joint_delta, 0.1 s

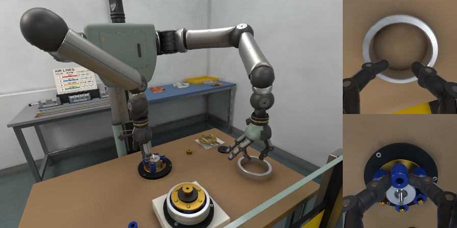R joints 99 3 -127 116 -53 -7 14, 352 -13 71, 0 0 -100, -100 -6 0, 18, tips 0 -19 144, 23 89 140, 0 17 146, -23 89 140. L joints 95 49 -125 84 -58 6 10, 554 384 69, 1 -1 -100, 44 90 0, 29, tips 0 24 145, 23 -102 129, 0 -23 147, -23 -102 129. Torso joints 855. Base. Camera 981 -124 494, -87 33 -36, 38 92 -6

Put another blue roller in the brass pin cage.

R480496488483508486487485t500519492i500500500m500471486r500500500 L500500500500500500500501t500500500i500500500m500500500r500500500 B500500500
